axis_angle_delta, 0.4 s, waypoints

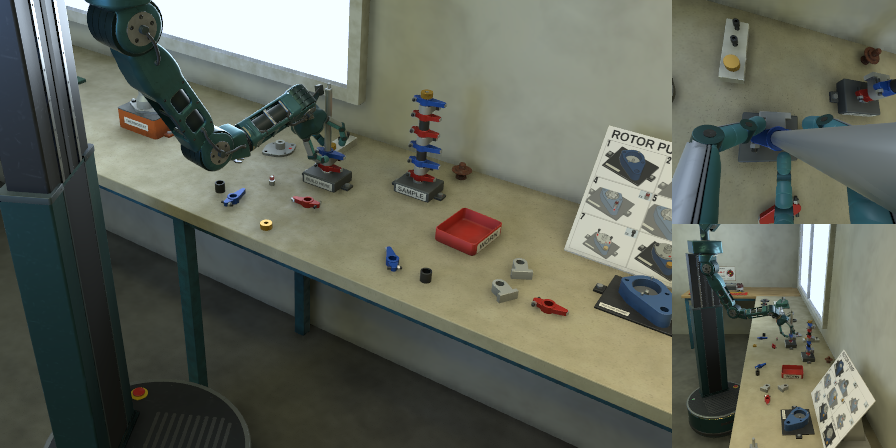R 404 474 104, 44 39 -81, 62 -78 -4, 50, tips 0 -33 152, 29 17 152, -29 17 152. Base. Camera 595 -1373 1037, -8 84 -53, 99 10 2

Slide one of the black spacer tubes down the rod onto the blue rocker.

position: -0.9 -1.3 1.1; gripper: 5.1; thumb: 0.0 0.0 0.0; index: 0.1 0.1 0.0; middle: -0.1 0.0 0.0
base: 0.0 0.0 0.0
